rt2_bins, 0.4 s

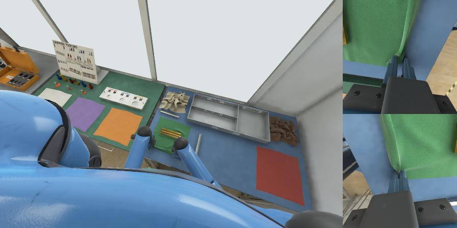R 307 35 19, 0 0 -100, 100 -3 0, 2. L 312 238 20, 0 0 -100, -100 2 0, 15. Base. Camera 94 20 896, 49 15 -86, 29 -96 0

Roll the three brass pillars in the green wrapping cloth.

0 123 128 129 128 128 128 211 122 128 129 128 128 128 212 128 128 128
